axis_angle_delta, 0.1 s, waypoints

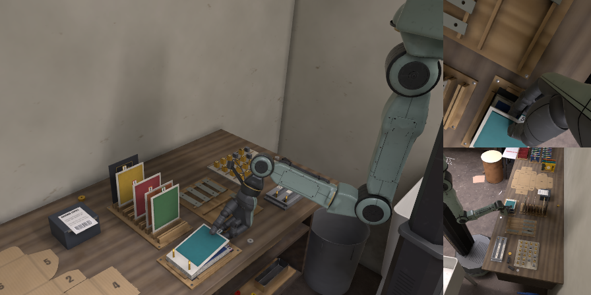R 372 361 56, -2 90 -43, 3 -43 -90, 4, tips 18 44 149, 31 66 151, 7 67 150, -13 52 67. Base. Camera -426 928 899, 71 -51 -48, -57 -82 3

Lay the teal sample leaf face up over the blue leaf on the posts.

position: 0.2 -0.8 0.1; rotation: -0.98 -0.21 0.02 17.1; gripper: 2.4; thumb: 0.1 -1.1 0.0; index: 0.0 1.3 -0.1; middle: 0.0 1.0 0.0; ring: 0.0 -0.2 0.6
base: 0.0 0.0 0.0
